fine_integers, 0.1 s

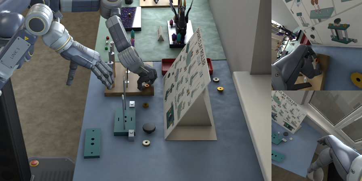R 361 -472 387, 0 0 -100, 100 0 0, 96, tips 15 -12 123, 21 106 124, 4 106 125, -13 107 122, -28 104 102. L 523 45 17, -12 12 -98, -70 -71 0, 8, tips 17 -30 107, 18 -63 108, 6 -43 74, -10 -40 66, -22 -39 60. Base. Camera 530 -1569 1100, -3 83 -56, 100 1 -3
36101,-47153,38657,-22198,-22194,-3,9600,1495,-1202,12307,2111,10564,12424,395,10632,12533,-1254,10667,12163,-2814,10435,10223,52302,4521,1713,-28329,11645,2506,827,1729,-2978,10661,1808,-6276,10775,630,-4334,7424,-994,-4045,6594,-2152,-3903,5973,0,0,0

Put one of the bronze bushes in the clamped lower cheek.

36127,-47152,38638,-22192,-22188,-2,9600,1492,-1200,12307,2112,10562,12425,393,10631,12533,-1256,10666,12164,-2815,10434,10224,52250,4460,1590,-28355,11664,2494,762,1729,-2678,10661,1808,-5776,10775,600,-4350,7480,-1000,-4071,6602,-2120,-3877,6009,-4,-4,-1
